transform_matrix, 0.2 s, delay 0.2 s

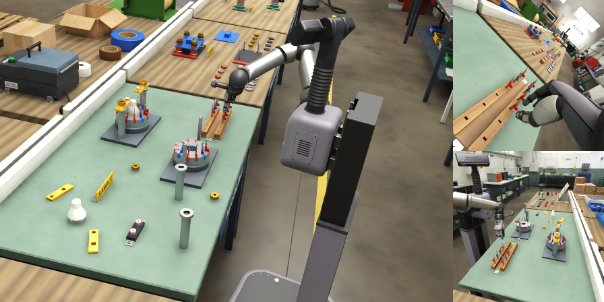R 443 -238 117, 16 4 -99, 28 -96 1, 6, tips 12 26 105, 13 52 105, 6 37 62, -9 34 55. Base. Camera -157 1504 1000, 27 -82 -51, -92 -37 11
matrix: 0.947 0.277 0.165 0.443 0.274 -0.961 0.041 -0.238 0.170 0.006 -0.985 0.117; gripper: 0.006; thumb: 0.012 0.026 0.105; index: 0.013 0.052 0.105; middle: 0.006 0.037 0.062; ring: -0.009 0.034 0.055
base: 0.000 0.000 0.000

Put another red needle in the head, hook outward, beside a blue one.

matrix: 0.959 0.179 0.220 0.453 0.174 -0.984 0.040 -0.263 0.224 -0.001 -0.975 0.076; index: 0.013 0.053 0.106; middle: 0.006 0.037 0.061
